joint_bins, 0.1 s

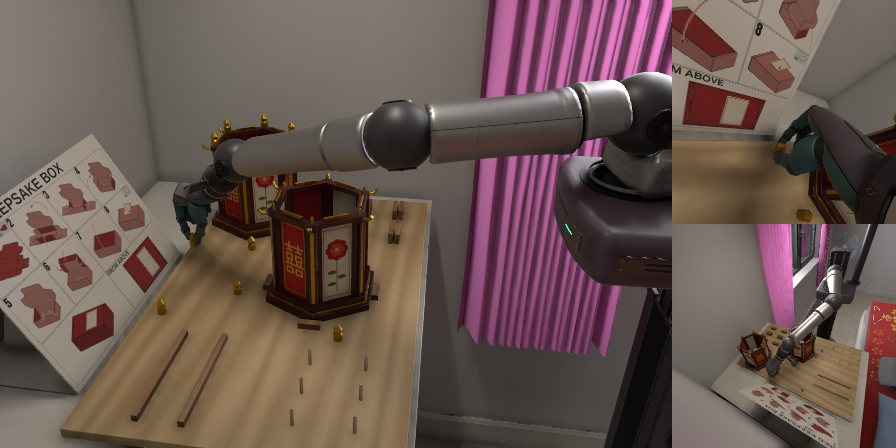R joints -11 94 -64 41 68 28 7, 818 -145 69, 8 -5 -100, 85 -52 10, 2, tips 15 34 124, 16 57 125, 6 44 68, -10 40 60, -21 39 54. Torso joints 831. Base. Camera 382 906 696, 12 -87 -48, -99 -13 0

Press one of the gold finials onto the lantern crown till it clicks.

128 128 128 128 128 128 128 1 128 128 128 128 128 128 128 128 128 128 128 128 128 128 128 128 128 128 128
